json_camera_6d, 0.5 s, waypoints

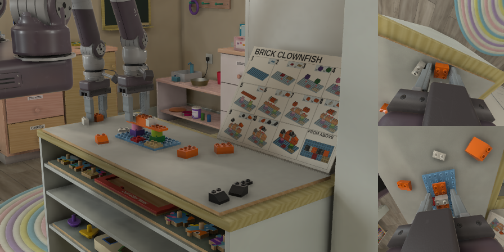R -154 -31 1696, 1 97 25, 75 -17 63, 46. L -307 -34 1912, 1 97 25, 63 -20 75, 46. Base. Camera 472, -1 -97 -25
{"right": {"position": [-0.154, -0.031, 1.696], "rotation": [-0.656, -0.179, 0.733, 0.755, -0.171, 0.633], "gripper": 0.046}, "left": {"position": [-0.307, -0.034, 1.912], "rotation": [-0.779, -0.148, 0.610, 0.627, -0.202, 0.752], "gripper": 0.046}, "base": [0.000, 0.000, 0.000]}

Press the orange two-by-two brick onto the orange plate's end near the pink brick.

{"right": {"position": [-0.154, -0.031, 1.696], "rotation": [-0.655, -0.181, 0.733, 0.755, -0.171, 0.633], "gripper": 0.046}, "left": {"position": [-0.307, -0.033, 1.912], "rotation": [-0.779, -0.147, 0.610, 0.627, -0.202, 0.752], "gripper": 0.000}, "base": [0.000, 0.000, 0.000]}
